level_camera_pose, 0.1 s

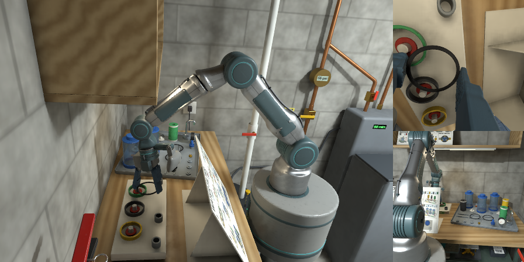R -101 632 816, 23 97 -10, 92 -25 -30, 82. Base. Camera 720, 3 42 91, 100 -7 0
R475658454523597490592475470082 B500500500

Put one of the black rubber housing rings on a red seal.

R471659440521597492593477470080
